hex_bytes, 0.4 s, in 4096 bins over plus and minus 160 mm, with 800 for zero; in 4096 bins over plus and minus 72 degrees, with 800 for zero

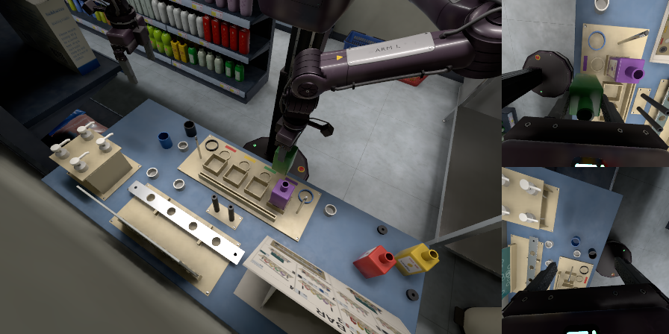R -306 420 613, 0 100 0, 19 0 98, 110. L 136 563 422, 1 100 0, -54 0 -84, 56. Base. Camera 719, 4 84 54, 100 -4 0

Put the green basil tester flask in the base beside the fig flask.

800800800800800800000654BE37CF7FF8047F2955800800800
